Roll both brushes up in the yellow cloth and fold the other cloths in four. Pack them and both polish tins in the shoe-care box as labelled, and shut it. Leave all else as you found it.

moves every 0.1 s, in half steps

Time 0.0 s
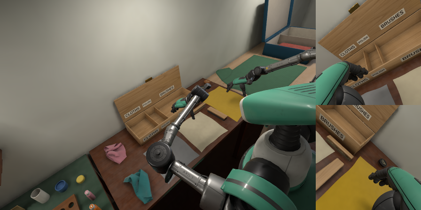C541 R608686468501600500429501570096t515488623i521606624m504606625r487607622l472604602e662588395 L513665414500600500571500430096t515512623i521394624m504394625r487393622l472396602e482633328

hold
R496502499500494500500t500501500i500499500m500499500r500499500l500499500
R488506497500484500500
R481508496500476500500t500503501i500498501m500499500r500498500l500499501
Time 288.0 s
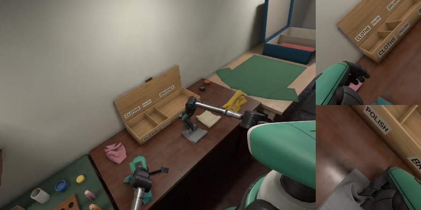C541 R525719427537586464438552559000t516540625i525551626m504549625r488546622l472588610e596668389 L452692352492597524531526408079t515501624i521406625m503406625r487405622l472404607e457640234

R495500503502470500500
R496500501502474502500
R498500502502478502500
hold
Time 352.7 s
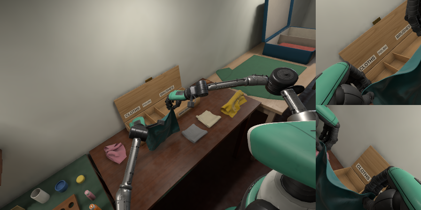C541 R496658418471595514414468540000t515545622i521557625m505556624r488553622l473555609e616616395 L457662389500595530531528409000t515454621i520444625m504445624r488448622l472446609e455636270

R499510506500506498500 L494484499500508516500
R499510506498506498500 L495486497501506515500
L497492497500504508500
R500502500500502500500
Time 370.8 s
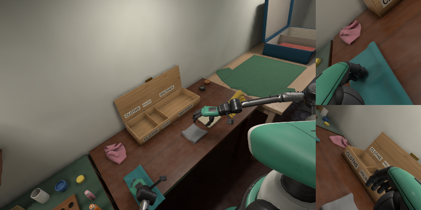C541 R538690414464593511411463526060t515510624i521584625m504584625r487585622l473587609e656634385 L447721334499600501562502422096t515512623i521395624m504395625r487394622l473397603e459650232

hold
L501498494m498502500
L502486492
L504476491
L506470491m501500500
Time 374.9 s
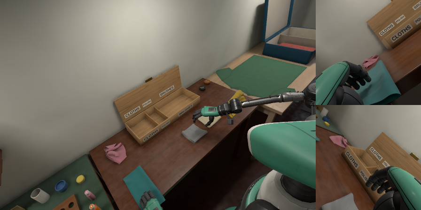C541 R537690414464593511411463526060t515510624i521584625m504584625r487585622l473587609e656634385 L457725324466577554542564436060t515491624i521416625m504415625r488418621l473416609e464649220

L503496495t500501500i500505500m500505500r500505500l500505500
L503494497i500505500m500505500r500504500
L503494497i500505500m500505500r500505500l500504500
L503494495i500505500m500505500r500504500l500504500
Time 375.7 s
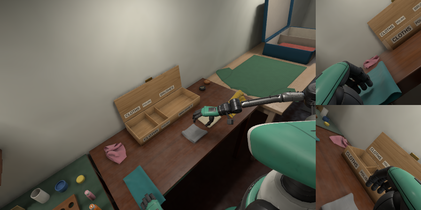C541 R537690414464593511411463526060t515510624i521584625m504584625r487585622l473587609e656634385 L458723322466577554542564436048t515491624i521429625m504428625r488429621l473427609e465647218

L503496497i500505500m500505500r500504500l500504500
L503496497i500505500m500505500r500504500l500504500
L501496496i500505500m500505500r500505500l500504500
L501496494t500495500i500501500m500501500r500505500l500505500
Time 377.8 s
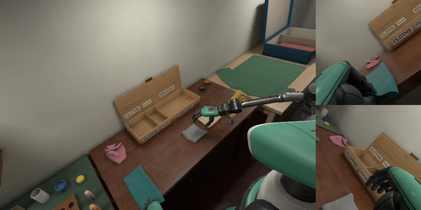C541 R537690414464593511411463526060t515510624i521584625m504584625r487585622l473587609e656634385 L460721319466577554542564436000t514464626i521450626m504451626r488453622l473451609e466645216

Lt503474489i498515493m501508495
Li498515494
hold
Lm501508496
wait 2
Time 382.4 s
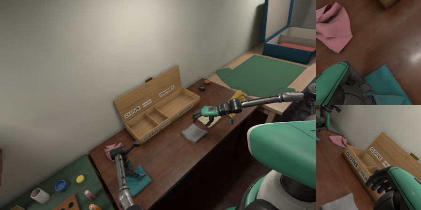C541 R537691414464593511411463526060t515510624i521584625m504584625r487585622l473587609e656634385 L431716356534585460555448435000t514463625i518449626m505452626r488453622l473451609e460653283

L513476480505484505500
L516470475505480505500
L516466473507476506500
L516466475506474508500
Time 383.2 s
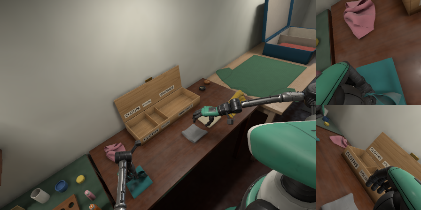C541 R537690414464593511411463526060t515510624i521584625m504584625r487585622l473587609e656634385 L438705348535591479579460453000t514463625i518449626m505452626r488453622l473451609e455648263

L513480480504472509500
L512482482504472509500
L512482484504472509500
L510484484503474507500
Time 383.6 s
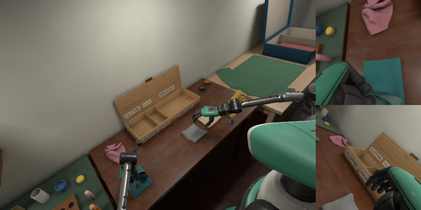C541 R537690414464593511411463526060t515510624i521584625m504584625r487585622l473587609e656634385 L440702345532594488588465467000t514463625i518449626m505452626r488453622l473451609e454647257

L509486488503478507500
L507490489501484506500
L503494495499490504500
hold
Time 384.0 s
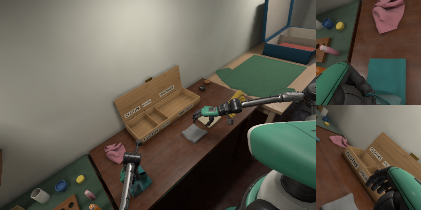C541 R537690414464593511411463526060t515510624i521584625m504584625r487585622l473587609e656634385 L441700343530595493593469478000t514463625i518449626m505452626r488453622l473451609e454647255

L502500500
hold
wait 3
L497504503501496496500
L495508505500490492500
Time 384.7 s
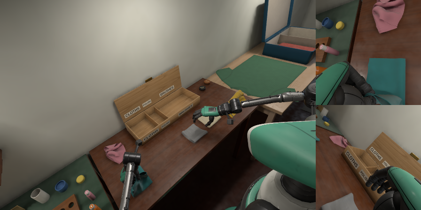C541 R537690414464593511411463526060t515510624i521584625m504584625r487585622l473587609e656634385 L441700343531595493593468479000t514463625i518449626m505452626r488453622l473451609e454647256

L492512508498484489500
L491512510498482489500
L491514512498480489500
L490516510499478487500
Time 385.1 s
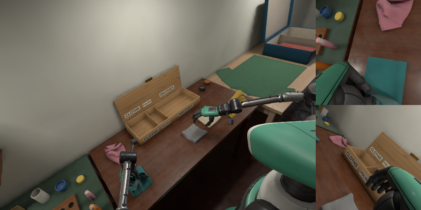C541 R537690414464593511411463526060t515510624i521584625m504584625r487585622l473587609e656634385 L440703346539592496592461490000t514463625i518449626m505452626r488453622l473451609e455648260

L490516510499478485500
L488516509499478485500
L490516510499480487500
L490516510500480490500e502500517
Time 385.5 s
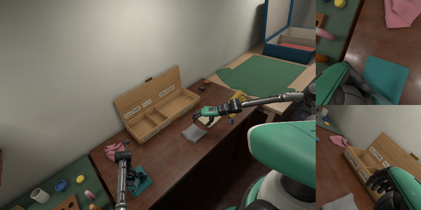C541 R537690414464593511411463526060t515510624i521584625m504584625r487585622l473587609e656634385 L437706348548588502588452504000t514463625i518449626m505452626r488453622l473451609e455650264

L492512508500484490500
L492508506502486492500
hold
L500502502500496498500
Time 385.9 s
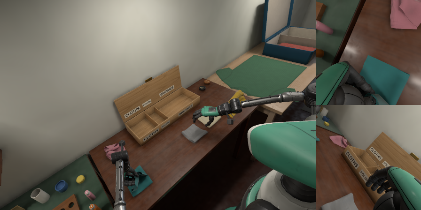C541 R537690414464593511411463526060t515510624i521584625m504584625r487585622l473587609e656634385 L436708349552585508584447512000t514463625i518449626m505452626r488453622l473451609e456650266

hold
hold
L500500500500508502500
L500500500500518502500
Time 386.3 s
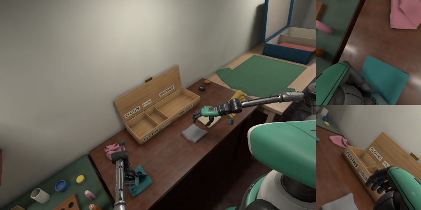C541 R537690414464593511411463526060t515510624i521584625m504584625r487585622l473587609e656634385 L436708350552585507584447511000t514463625i518449626m505452626r488453622l473451609e456651267

L500498502500524502500
L500498502500526502500
L502498502502528502500
L502500502502530502500
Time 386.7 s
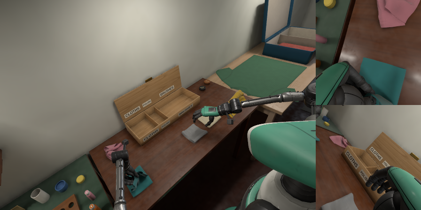C541 R537690414464593511411463526060t515510624i521584625m504584625r487585622l473587609e656634385 L436708350552586497586448496000t514463625i518449626m505452626r488453622l473451609e456650267

L500500502502532502500
L499500504500532502500
L501500504502532502500
L503500505502534502500
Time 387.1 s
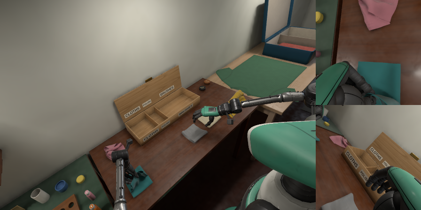C541 R537690414464593511411463526060t515510624i521584625m504584625r487585622l473587609e656634385 L436708350548587486583450477000t514463625i518449626m505452626r488453622l473451609e456650268

L502500502502536502500
L502498502502536502500
L502498502502534502500
L502500502502532502500
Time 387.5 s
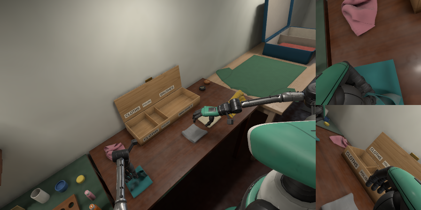C541 R537690414464593511411463526060t515510624i521584625m504584625r487585622l473587609e656634385 L436708350542588476576452456000t514463625i518449626m505452626r488453622l473451609e456651268

L502500502502532500500
L502500502502530500500
L502500502502528500500e498492502
L500500502502526500500
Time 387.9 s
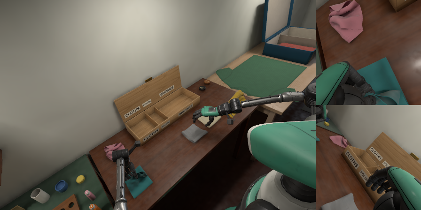C541 R537690414464593511411463526060t515510624i521584625m504584625r487585622l473587609e656634385 L436709350536588469566453442000t514463625i518449626m505452626r488453622l473451609e456650269

L499502504500524500500
L496504507500522500500
L495510511498522498500
L493512513498522498500
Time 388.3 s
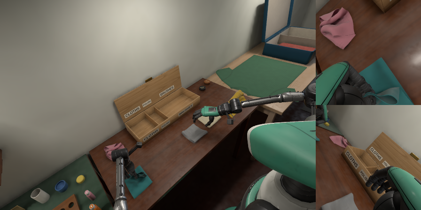C541 R537690414464593511411463526060t515510624i521584625m504584625r487585622l473587609e656634385 L435710352529588463554452431000t514463625i518449626m505452626r488453622l473451609e456650271

L493516515497524497500
L488518516496522499500
L488520518496520499500
L488520518497520497500
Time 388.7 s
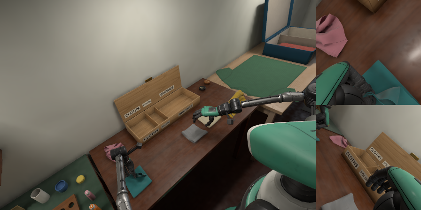C541 R537690414464593511411463526060t515510624i521584625m504584625r487585622l473587609e656634385 L433713355524586456542450424000t514463625i518449626m505452626r488453622l473451609e458652278

L490520518497518497500
L490518516498516500500
L493514513498514500500
L494510509498512500500
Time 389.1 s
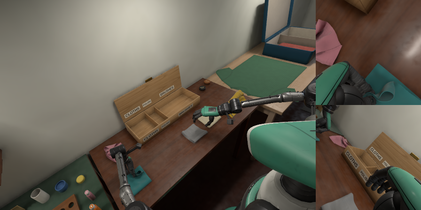C541 R537690414464593511411463526060t515510624i521584625m504584625r487585622l473587609e656634385 L430717358520585451532447421000t514463625i518449626m505452626r488453622l473451609e462653286

L497506505
hold
hold
hold
L500498500
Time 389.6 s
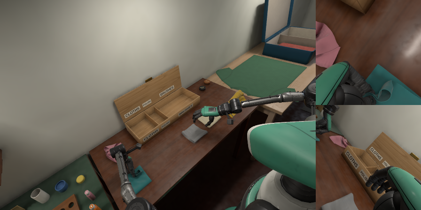C541 R537690414464593511411463526060t515510624i521584625m504584625r487585622l473587609e656634385 L430718358519585451530447421000t514463625i518449626m505452626r488453622l473451609e463653288

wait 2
L500500500500492500500
L498500500500482500500
L496500499500472500500
L496500499500466500500
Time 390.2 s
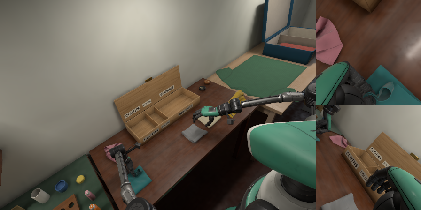C541 R537690414464593511411463526060t515510624i521584625m504584625r487585622l473587609e656634385 L430718359524585453538447424000t514463625i518449626m505452626r488453622l473451609e463653288

L498500500500464500500
L496500499500462500500
L496500499500460502500
L497500497498460502500
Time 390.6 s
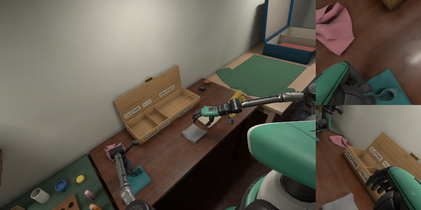C541 R537690414464593511411463526060t515510624i521584625m504584625r487585622l473587609e656634385 L429718359536585461557447437000t514463625i518449626m505452626r488453622l473451609e462654287

L497500497498462500500
L497500497500464500500e495494493
L498500498500470500500
L498498500500476500500
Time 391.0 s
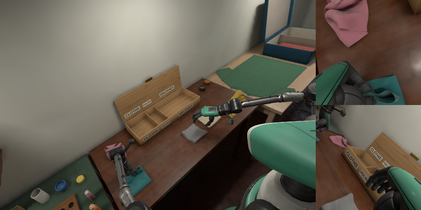C541 R537690414464593511411463526060t515510624i521584625m504584625r487585622l473587609e656634385 L429718359544585471571447454000t514463625i518449626m505452626r488453622l473451609e461653285

L500500500500486500500
hold
hold
hold
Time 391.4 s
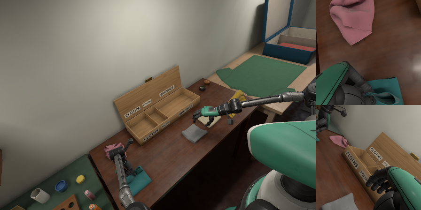C541 R537690414464593511411463526060t515510624i521584625m504584625r487585622l473587609e656634385 L429718359546585474574447458000t514463625i518449626m505452626r488453622l473451609e461653285

hold
hold
hold
L500498500502506502500
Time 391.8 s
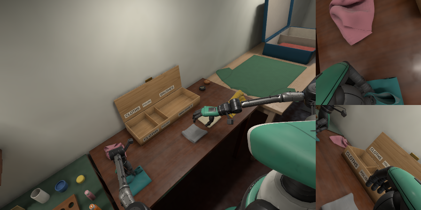C541 R537690414464593511411463526060t515510624i521584625m504584625r487585622l473587609e656634385 L429718359546585474574447458000t514463625i518449626m505452626r488453622l473451609e461653285

L500498502503514505500t503479492i502512495m500505496r500499500l499499500
L499498504505520505500t502491497i503502499m499497499r500493500l500496499
L499500506505524507500t501496499i502496500m500495499l500495500
L497500505506528508500t500504500i500492500m500489500r500493500l500491500
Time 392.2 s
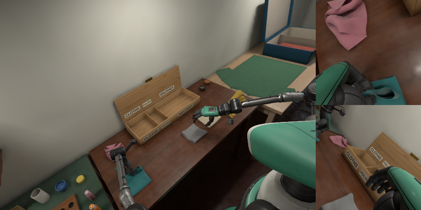C541 R537690414464593511411463526060t515510624i521584625m504584625r487585622l473587609e656634385 L428718360538588470569452446000t515461624i521446626m504447625r488447622l473447609e461653284

L499500506508528508500t500501500i500496499m500495500l500495500
L497498505508522508500t500507500i500493499m500492500r500493500l500494500
L496498507508518508500t500502500i500498500m500499500r500496500l500496500
L494498509508512508500t500505500i500495500m500495500r500493500l500493500
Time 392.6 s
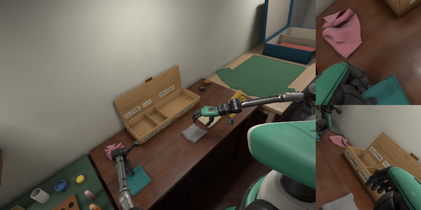C541 R537690414464593511411463526060t515510624i521584625m504584625r487585622l473587609e656634385 L427718361528591470562459433011t515466624i521440625m504440625r488441622l473440609e460653281

L495500511510508509500i500498500m500498500r500497500l500495500
L493500511510506509500t500503500i500498500m500497500r500496500l500496500
L493500513508506508500t500502500i500499500l500498500
L491498514508506508500i500499500
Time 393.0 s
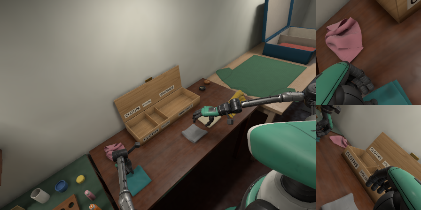C541 R537690414464593511411463526060t515510624i521584625m504584625r487585622l473587609e656634385 L426718363522594474561466428016t515469624i521438625m504437625r488437622l472435609e459654280

L492500517511504507500t500502500i500498500m500499500r500499500l500499500
L493500515511502507500i500499500m500499500l500499500
L493500515510502509500t500502500i500498500m500498500r500499500l500498500
L493500513510502509500i500499500r500499500
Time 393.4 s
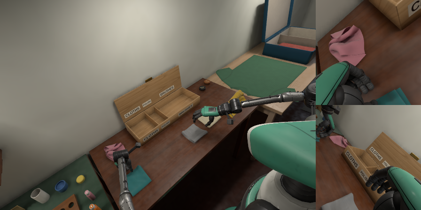C541 R537690414464593511411463526060t515510624i521584625m504584625r487585622l473587609e656634385 L424718367515597481561476424020t515471624i521436625m504436625r488435622l472433609e459655279

L493498511512502509500t500502500i500498500m500497500r500497500l500497500
L494492509512500509500t500502500i500498500l500498500
L494482509512500509500t500502500i500498500m500498500l500498500
L492472506512500509500t500503500i500497500m500497500r500497500l500497500e490484481
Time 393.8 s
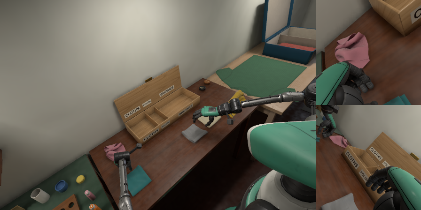C541 R537690414464593511411463526060t515510624i521584625m504584625r487585622l473587609e656634385 L422717369510599488562485423024t515473624i521434625m504433626r488433622l472431609e459655276

L494462507512500509500m500498500r500498500l500498500e490482479
L495456503512500509500t500505500i500495500m500495500r500495500l500495500
L498458502510500509500t500502500i500498500m500498500r500498500l500498500
L497462495510498510500t500506500i500495500m500495500r500495500l500495500
